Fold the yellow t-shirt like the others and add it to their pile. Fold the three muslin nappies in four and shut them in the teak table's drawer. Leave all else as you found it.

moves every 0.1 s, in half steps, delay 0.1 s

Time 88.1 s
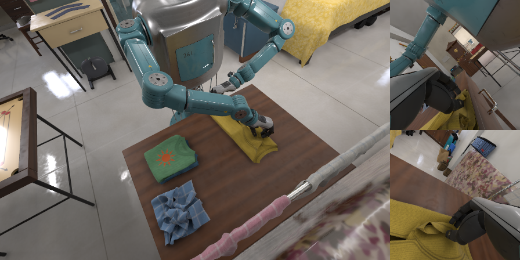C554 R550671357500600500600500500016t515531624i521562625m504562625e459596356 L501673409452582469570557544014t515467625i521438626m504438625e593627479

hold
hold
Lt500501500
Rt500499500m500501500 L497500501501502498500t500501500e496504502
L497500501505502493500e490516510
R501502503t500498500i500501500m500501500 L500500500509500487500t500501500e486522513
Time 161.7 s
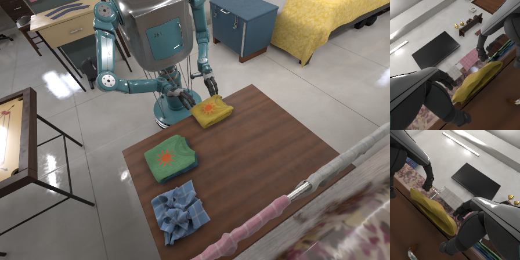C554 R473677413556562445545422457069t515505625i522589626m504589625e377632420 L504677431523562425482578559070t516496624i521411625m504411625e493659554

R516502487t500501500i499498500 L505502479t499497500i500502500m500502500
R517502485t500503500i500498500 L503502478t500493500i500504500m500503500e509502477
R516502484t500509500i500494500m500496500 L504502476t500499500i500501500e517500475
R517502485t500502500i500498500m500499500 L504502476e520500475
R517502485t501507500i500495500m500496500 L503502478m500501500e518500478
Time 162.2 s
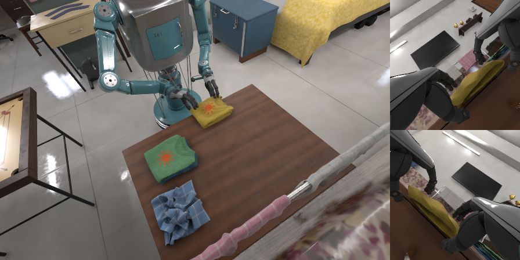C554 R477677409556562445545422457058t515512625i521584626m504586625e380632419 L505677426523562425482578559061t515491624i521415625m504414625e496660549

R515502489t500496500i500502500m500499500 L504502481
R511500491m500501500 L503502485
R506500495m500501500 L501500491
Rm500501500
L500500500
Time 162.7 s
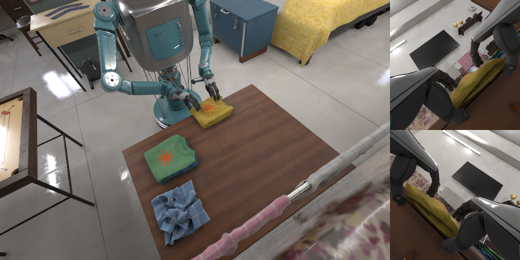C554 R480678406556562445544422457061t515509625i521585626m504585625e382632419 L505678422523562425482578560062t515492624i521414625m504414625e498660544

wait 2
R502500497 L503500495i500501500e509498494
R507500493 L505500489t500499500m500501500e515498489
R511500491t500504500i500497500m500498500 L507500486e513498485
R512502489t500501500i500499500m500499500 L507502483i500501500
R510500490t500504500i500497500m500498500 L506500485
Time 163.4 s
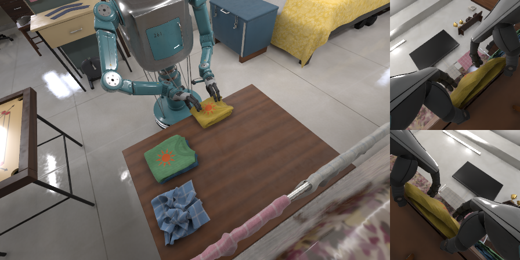C554 R481678405556562445545422457061t515509625i521585626m504585625e383632419 L506678420523562425482578560061t515491624i521415625m504415625e500659542

R507500490t500499500i500501500m500501500 L506500487
R503500495i500501500m500501500
hold
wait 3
Lt500497500i500502500m500501500
R499498502t500504500i500497500m500498500 L499498502t500489500i500507500m500503500
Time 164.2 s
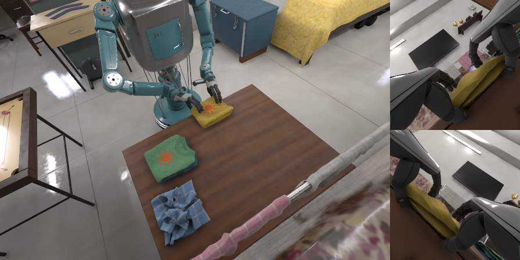C554 R482678403556562445545422457060t515510625i521584626m504585625e385632419 L507678417523562425482578559061t515491624i521416625m504415625e501659539

R498496503t500501500i500498500 L498496503t501483498i500511499m500506499
R498496503t500504500i500495500m500495500 L499496504t501481498i500512499m500508499
R496496502t500504500i500495500m500495500 L499496504t501484497i500511499m500509499
R496496502i500495500m500495500 L499496504t500491498m500507499
R496496502t500504500i500495500m500495500 L499494502t499497500i500503500m500505500
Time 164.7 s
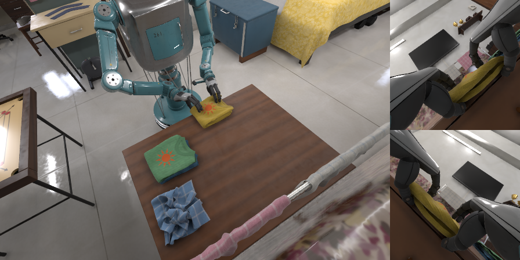C554 R482677404556562445545422457051t515513625i521579626m504580625e384632419 L507677418523562425482578560031t517473623i521430624m504424624e501659540

R498496503t500504500i500494500m500495500 L499494502t499502501i500499501
R498496503t500504500i500495500m500495500 L501496503t499501501i500500501m500502501
R499496502t500505500i500494500m500495500 L499498504t500499500i500502500m500502500
R497496501t500505500m500495500 L498496503t500496499i500504499m500503500
R496496502t500505500i500495500m500495500 L498496503t500496499
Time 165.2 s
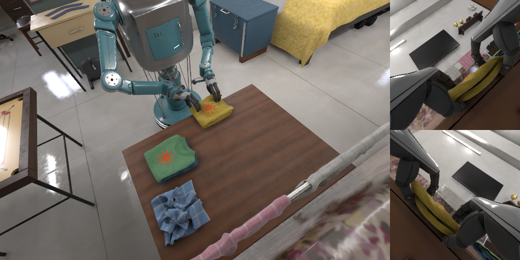C554 R481676405556562445545422457038t515519625i521571626m504572625e383631418 L507676419523562425482578560026t516472623i521433625m504430625e501659541

R498496503t500506500m500495500 L499496504i500502500m500502500
R498496503t500506500i500495500m500495500 L499496504t500498500i500502500m500502500
R498498503t500506500m500496500 Lt500498500
R496502502t500507498i500494499m500498499 L498502503t500498500i500502500m500502500
R496506502t501514496i500490497m500495498 L498504503t500498500i500502500
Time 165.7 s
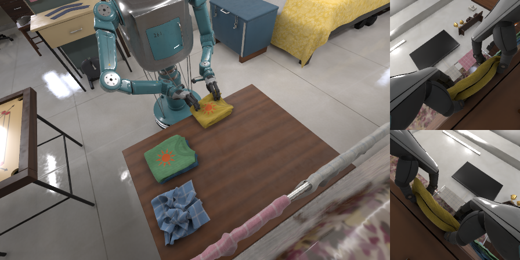C554 R480675405556562445544422457022t515528625i521564626m504565625e382631418 L506675420523562425482578560018t516468623i521436624m504433625e501659542

R496506502t501518494i500487496m500493498 L499506504t500497500i500502500m500502500
R498504503 L501506503i500502500m500502500
R498504503e504498498 L499504504t499497500i500502500m500502500
R499504502t501510497i499491497m500497499 L499502502i500503500m500502500
Lt500497500m500502500
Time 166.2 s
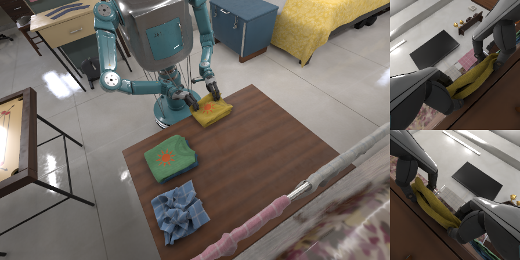C554 R480676406556562445544422457005t516539622i522558624m504559624e382631419 L506676421523562425482578559013t516465623i521438625m504436625e501659543

Rt501511497i499490497m500496499 Li500503499m500502500
Rt501511496 Lt500497499i500504499m500502500
Rt501512496i499489496m500495499 Lt500497499m500502500
Lt500497499
Ri499488496
Lt500497499i500503499m500501499
Rt501513495
Rm500495498 Lm500501500
hold
Li500503499
Rm501495498
Ri500488496
hold
Rt501514495
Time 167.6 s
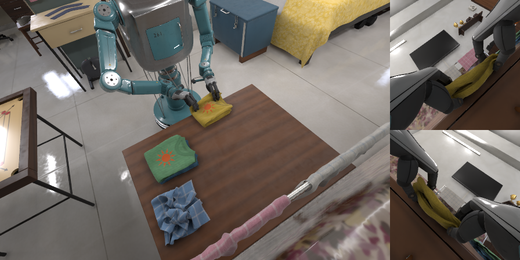C554 R480676406556562445544422457004t516538623i521557625m504558625e382631418 L506676421523562425482578559007t516463623i521441624m504440625e500659543

hold
R500500500i499488495 L500498500
R500490500 L500490500
R501480498 L501480498
R502474497 L502472497
R503468495 L502470497
R505464493 L503466495
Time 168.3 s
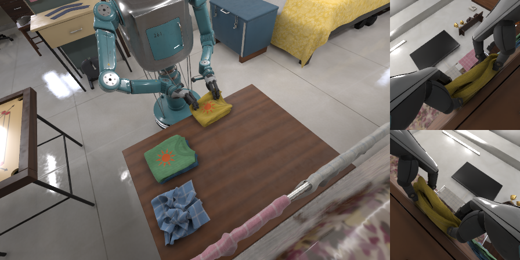C554 R480673406556562445545422457004t516538623i522557625m504558625e381630417 L506673421523562425482578560007t516462623i521441624m504440625e502659543

R505462493e497480486 L505464493
R506462492e499478484 L506462492
R508460488e497478486 L508460488
R510458485e499478487 L510458485
R512458482e500478486 L511456481
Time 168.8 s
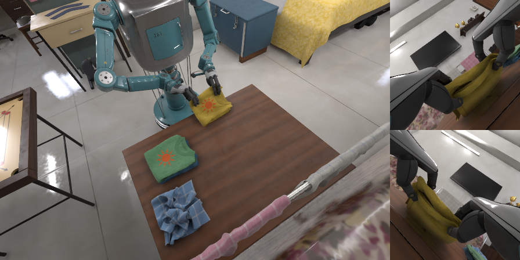C554 R481663404556562445545422457004t516539623i522557625m504558625e381625414 L507663419523562425482578560007t516462623i521441624m504440625e507658540

R513458477e500476486 L515458479
R514458476e502476487 L516458477
R514456476e502476487 L514456476
R515458479e504476488 L513456477
R515458479e504476488 L515458479
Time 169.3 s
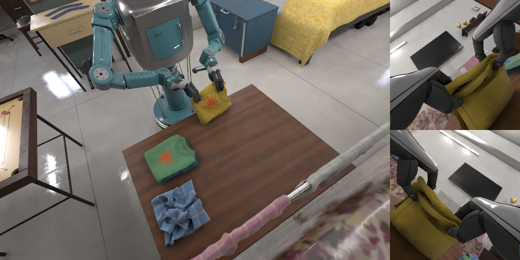C554 R485652398556562445545422457004t516539623i522557625m504558625e381619411 L511652413523562425482578560007t516462623i521441624m504440625e515655533

R514458480e502476489 L514458480
R511460481e502476489 L514460480
R511462481 L512462482
R512464482 L511466484
R511466484 L511466484
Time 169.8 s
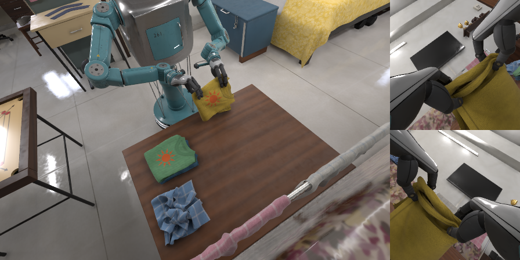C554 R488641393556562445545422457004t516539623i522557625m504558625e382613408 L514641407523562425482578560007t516462623i521441624m504440625e521651525

R510468485 L509468484
R507474486 L507472486
R506476487 L508476488
R507480490 L507480490
R503488495
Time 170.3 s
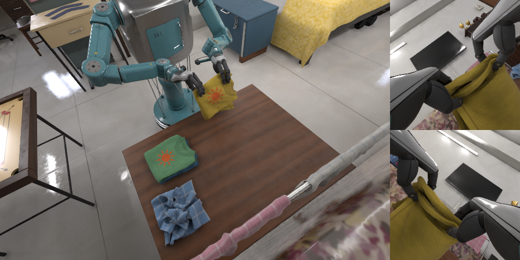C554 R490633389556562445545422457004t516539623i522557625m504558625e383609406 L517633403523562425482578560007t516462623i521441624m504440625e524648519

R501496498 L501496498
hold
hold
hold
hold
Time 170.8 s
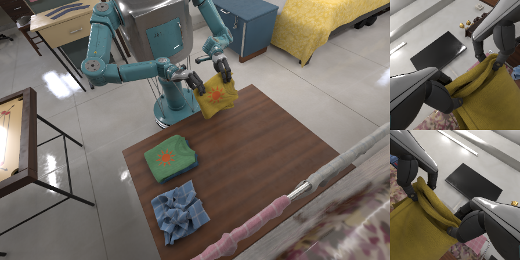C554 R491632388556562445545422457004t516539623i522557625m504558625e383608406 L517632403523562425482578559007t516462623i521441624m504440625e524647518

hold
hold
hold
hold
hold
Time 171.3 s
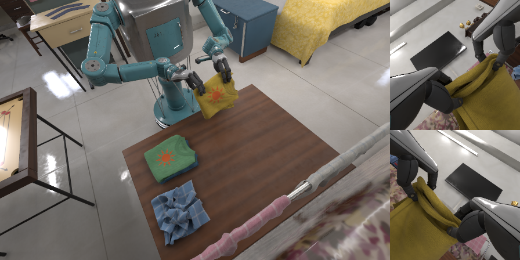C554 R491632388556562445545422457004t516539623i522557625m504558625e383608406 L517632403523562425482578559007t516462623i521441624m504440625e524647518

hold
hold
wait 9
B501498500
B504491500
B508480500
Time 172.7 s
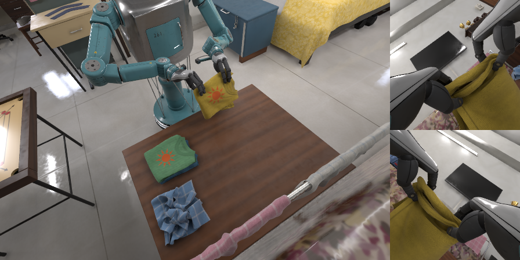C554 R491632388556562445545422457004t516539623i522557625m504558625e383608406 L517632403523562425482578559007t516462623i521441624m504440625e524647518

B512469500
B516461500
B519453500
B521447500
B523443500
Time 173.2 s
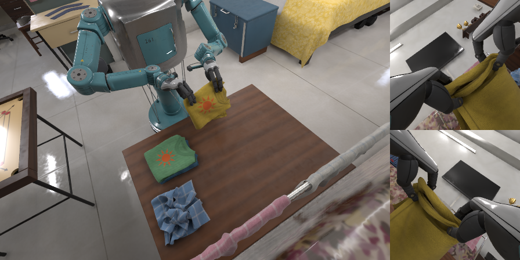C554 R479632373556562445545422457004t516539623i522557625m504558625e371608391 L506632387523562425482578559007t516462623i521441624m504440625e513647503

B524440500
B524440500
L500500500 B523441501
B522444501
B520449500
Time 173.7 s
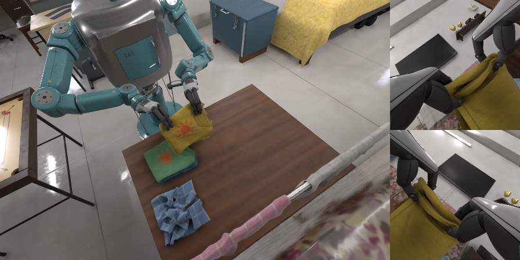C554 R458632344556562445545422457004t516539623i522557625m504558625e350608363 L484632359523562425482578559007t516462623i521441624m504440625e492647475

B518455500
B515463500
B511472500
B507481500
hold
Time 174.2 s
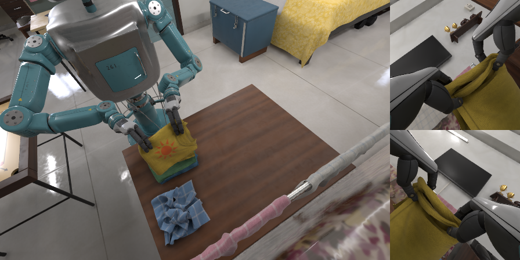C554 R443632324556562445545422457004t516539623i522557625m504558625e335608343 L469632339523562425482578560007t516462623i521441624m504440625e477647455

hold
hold
hold
hold
hold
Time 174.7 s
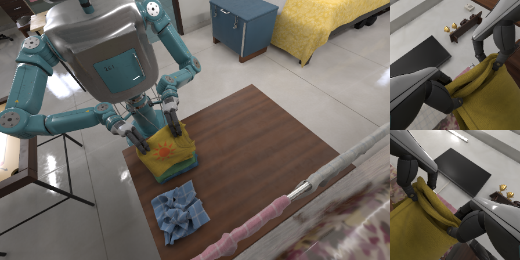C554 R442632323556562445545422457004t516539623i522557625m504558625e334608341 L468632338523562425482578559007t516462623i521441624m504440625e475647453

hold
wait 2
R502506497 L502506497
R502514494 L503514492
R503520492 L503520492
R502520494 L502520494
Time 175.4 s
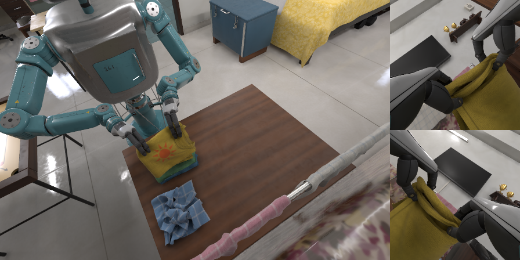C554 R442633322556562445545422457004t516539623i522557625m504558625e334609341 L468633337523562425482578560007t516462623i521441624m504440625e475647453

R502520497 L501520496
R500520500 L498518499
R497520505 L497520505
R492520512 L494518513
R488518518 L489518519
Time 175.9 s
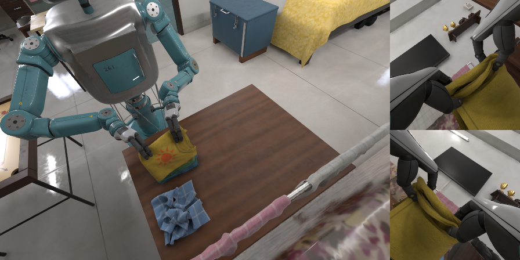C554 R442639322556562445545422457004t516539623i522557625m504558625e334612342 L468639337523562425482578559007t516462623i521441624m504440625e472649455

R484518523e493508503 L486518524
R482520526e492508504 L482518526
R482518529e491512506 L481518528
R483520527e493514507 L482522526
R486524524 L486524524
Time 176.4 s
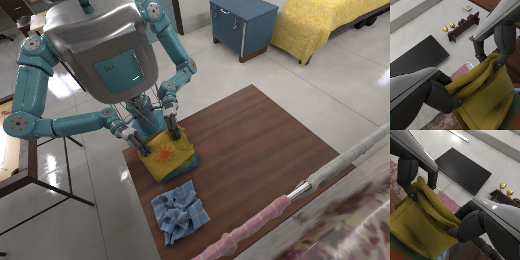C554 R438644328556562445544422457004t516539623i522557625m504558625e332615344 L465643343523562425482578559007t516462623i521441624m504440625e469652461

R486526520 L487526523
R486526520 L486526520
R486526520 L488526518
R488528518 L489528516e488508521
R491528516 L490528515
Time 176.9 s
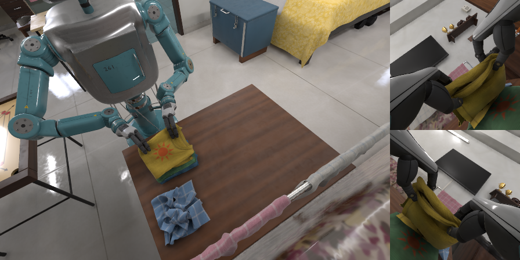C554 R435650334556562445545422457004t516539623i522557625m504558625e331619346 L461650349523562425482578559007t516462623i521441624m504440625e464655468

R494528513 L493528514
R493528510 L495526511
R493528510e503508507 L494526508
R494526508 L494528508
R495522507 L495526507
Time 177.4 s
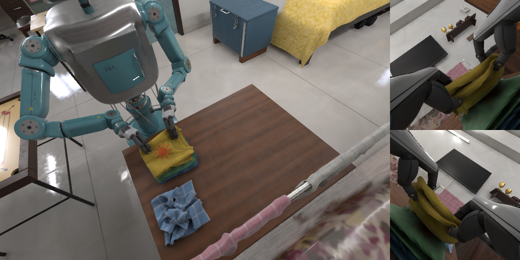C554 R433658337556562445545422457004t516539623i522557625m504558625e330623348 L459657352523562425482578559007t516462623i521441624m504440625e461657473

R497524505 L495524507
R498522503 L498520503
R498520503 L498520503
R499516502 L499518502
R499510502 L499510502
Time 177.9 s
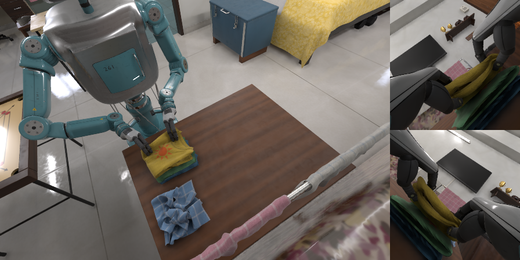C554 R432663339556562445545422457004t516539623i522557625m504558625e331626350 L458664354523562425482578559007t516462623i521441624m504440625e456658476

hold
R500502500
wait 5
L502498501
hold
L500500500
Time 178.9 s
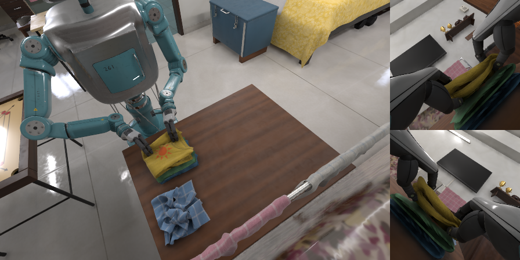C554 R432665339556562445545422457004t516538623i522557625m504558625e331627350 L458665354523562425482578559007t516462623i521441624m504440625e455658476

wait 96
R501500498t500510497i499492497m500497499
Rt499500500i499499499m500501500
R502500497t499492501i500507500m500506500 L501500498t500500501i500501500m500499500
Rt499494501i500504500m500503500 Lt500505501i500497500m500497500
R502500497t499489501i500509500m500508500 L501500496t499511502i500491501m500492501
R504498498t499491501i500503500m500503500 L501498496t499507501i500496501m500497501
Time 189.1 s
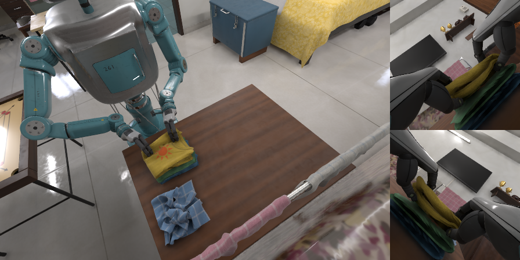C554 R432664338556562445545422457012t516534624i521562625m504562625e331627350 L458665354523562425482578559010t516464623i521440625m504439625e455658476

R505496496t499486500i500507500m500507500 L501496496t499511501i500493501m500494501
R505496496t499490500i500502500m500502500 L503496495t500507500i500498500m500499500
R505494496t499485500i500507500m500507500 L502494494t500512500i500493500m500494500
R505492496t500489500i500503500m500503500 L502492494t500506500i500499500m500499500
R503492495t500485500i500508500m500508500 L502490494t500510500i500495500m500494500
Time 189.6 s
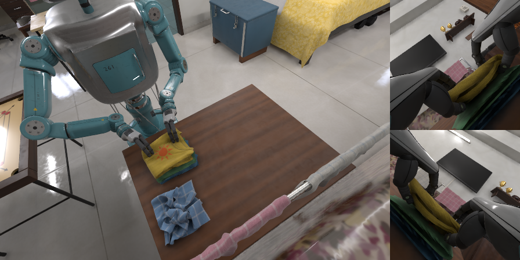C554 R433663338556562445545422457032t515522624i521569625m504569625e331626350 L459664352523562425482578559030t515476624i521431626m504432626e456658475

R503492495t500489500i500504500m500504500 L503490492t500506500i500498500m500497500
R503492495t500486500i500508500m500508500 L502492494t500505500i500492500m500492500
R505494496t500489500i500504500m500504500 L503492495t500499500i500497500m500497500
R504496498t500489500i500505500m500505500e506494495 L502494497t500503500i500493500m500493500
Rt500492500 L501496498i500494500
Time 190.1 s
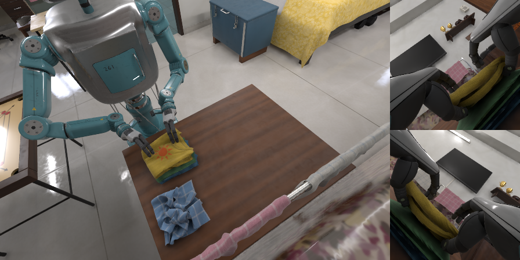C554 R434661336556562445545422457055t515509624i521579625m504579625e332625349 L459661351523562425482578559046t515485624i521424626m504423626e458658473

R499502502t500495500 L499500502i500495500
R495502507t500496500 L497500505
R492504512t500497500 L493502510t500501500
R489504516t500498500 L490502515e501500513
R486504520t500499500 L488502518
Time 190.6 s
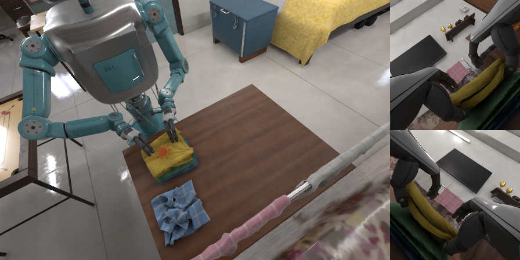C554 R434660337556562445545422457059t515507624i521581625m504582625e332625349 L458661352523562425482578559054t515488624i521418626m504419626e457658473

R487504523 L485500521
R486504524t500499501 L486502524
R483502525t500499501 L486500524
R482500526 L485498526
R482494526t500499500e494502501 L482492526
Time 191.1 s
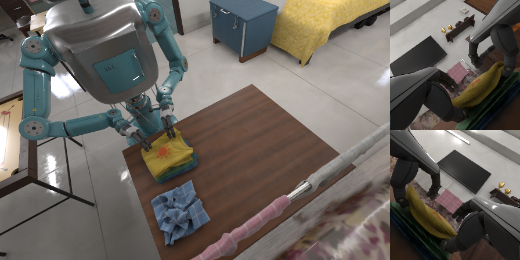C554 R430661343556562445545422457056t515510625i521581625m504582625e330627350 L455661358523562425482578559055t515488624i521418626m504419626e456658479

R482486529t500502499e494498498 L481488528
R482484529 L482484529
R486490520t500502500 L489488519
R495496507 L495496507
R500500500
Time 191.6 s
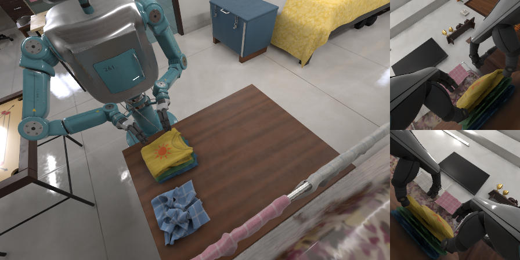C554 R426658350556562445545422457055t515511624i521581625m504582625e327627351 L451658364523562425482578559055t515488624i521418626m504419626e455658485

hold
hold
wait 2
R497478498505500506500t500502500i500499500m500499500 L502478504506500502500t500499500m500501500
R494456498510500510500t500503500i500497500 L503454507514500505500t500495500i500503500m500502499
R491440496514500515500t500501500i500498500m500498500e491458477 L504440508520500506500t500497500i500502500m500503500
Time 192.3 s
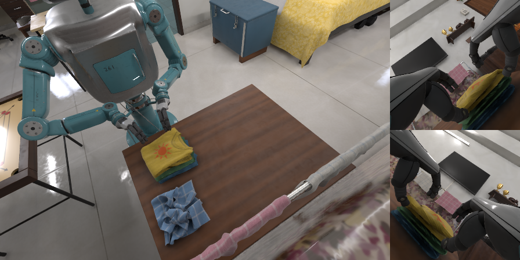C554 R426657350555564446546423456055t515512625i521581625m504581625e327626350 L451657365523563426481577561055t515488624i521418626m504419626e456658484

R490440493515500517500t500504500i500495500m500495500e494450474 L506440509522500508500t500497500m500502500
R490448490518500520500t500500499i500499500m500499500e494450477 L505450506526502508500t501492499i500506499m500504499
R489464488520500521500t500505499i500497500m500499500e493454478 L508464503528502509500t500496500i500505500m500505500
R488474482521500522500t500502500m500498500e492452480 L511474498529500510500t500497500i500505500
R489478478523500523500t500504500i500495500m500495500e491448482 L513478492532500510500t500498500m500501500
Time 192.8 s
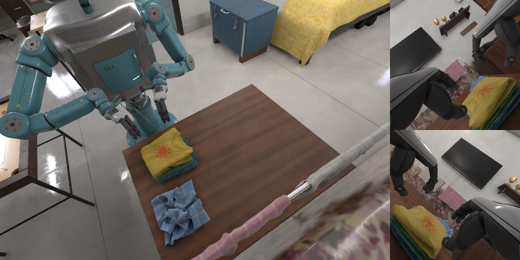C554 R422644348544579457556439445047t515516624i521577625m504578625e325614344 L452644367518579441477562575041t516480624i521424625m504424625e467655472

R492480473523498526500t500504500i500495500 L516480487534502511500t500500501i500502500m500502500
R496484468523498526500t500504500i500495500m500495500 L519484484534502511500t500499500m500501500
R496488461523498526500t500504500m500496500 L522486479534502511500t500493499i500505499m500504499
R498490457523498526500t500503500i500497500m500495500 L523488474532502510500t500495500i500505500m500504500
R502490455523498523500t500503500m500497500 L523490470530502509500t500497500i500502500m500501500
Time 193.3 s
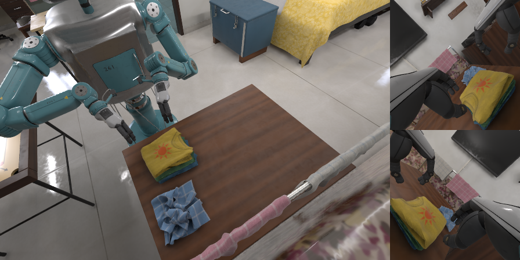C554 R420640341525594475568465436035t515521624i521570625m504571625e323601340 L456640364509594467474534590035t515478624i521428625m504428625e471649453

R502492455521498522500m500499500 L524492468529504508500t500493499i500504500m500502500e520458436
R503494456520498521500t500508499i500495499m500498500 L525494467526504508500t500501500i500499500m500500501e527452446
R504496459518496520500t500503500i500499500m500499500 L523496467524502507500t500497500i500503500m500502500e529448454
R504496462514496515500t500503500i500498500m500498500 L519498469520502506500t499502501i500501500e524452461
R503498468511498512500t500499500i500501500m500500501 L517500475517502504500t500497499i500503499m500502499e519462469
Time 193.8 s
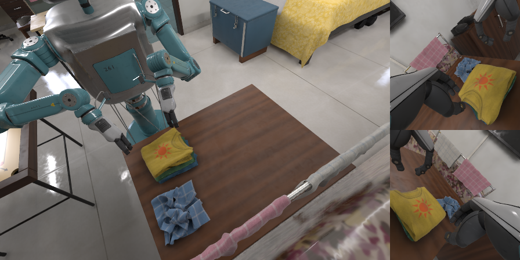C554 R419638330506600494574492433024t516528624i521566625m504568625e325592338 L462638357502600492475508596027t515473624i521432625m504430626e477637437

R501500481507500507500t500499500i500501500 L511500484t500501500i500499500m500502500e510478482
R502500494 L505498493502500501500
Rm500500499 Li500499501
L499500502500500500500
hold
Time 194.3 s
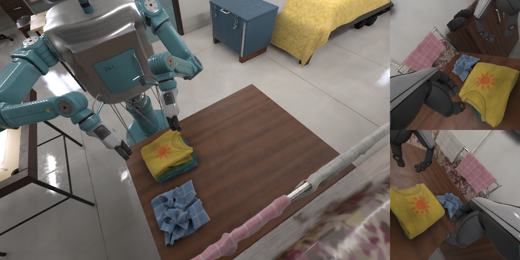C554 R419638326500600500575500434026t515527624i521567625m504567625e327591338 L464638354500600500476500597025t515473624i521433625m504433625e479632432

hold
L500500500 B504500500
B515500500
B530500500
B543500500
B552500500
